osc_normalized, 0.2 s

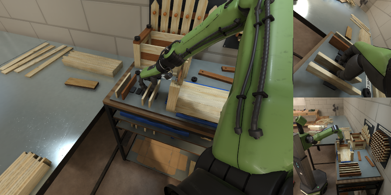R 517 -339 897, 2 -3 -100, 83 56 0, 14, tips 15 32 124, 24 61 125, 6 61 125, -10 40 66. Base. Head -35 47. Camera 115 -46 1363, 56 -39 -73, -58 -82 0

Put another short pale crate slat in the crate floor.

[0.004, 0.003, -0.003, 0.000, 0.000, 0.000, 0.71, 0.000, 0.000, 0.000, 0.000, 0.000, 0.000, 0.000, 0.000, 0.000, 0.000, 0.000, 0.000, 0.000, 0.000, 0.000, 0.000, 0.000]
